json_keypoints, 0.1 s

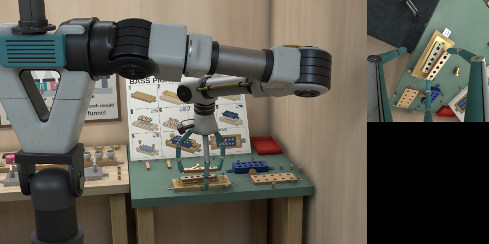R 414 -304 47, 16 6 -99, 96 24 17, 121, tips 0 -72 200, 56 32 199, -55 34 199. Base. Camera -1154 -473 653, 95 13 -27, 13 -99 -3
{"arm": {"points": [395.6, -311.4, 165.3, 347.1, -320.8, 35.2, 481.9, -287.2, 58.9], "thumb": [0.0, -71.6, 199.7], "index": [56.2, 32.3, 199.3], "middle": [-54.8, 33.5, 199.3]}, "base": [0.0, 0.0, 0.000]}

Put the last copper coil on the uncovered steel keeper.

{"arm": {"points": [389.2, -314.2, 164.0, 354.4, -319.1, 33.1, 473.9, -289.6, 61.1], "thumb": [0.0, -70.7, 199.4], "index": [41.6, 29.5, 199.6], "middle": [-40.0, 30.6, 199.6]}, "base": [-0.1, 0.1, 0.000]}
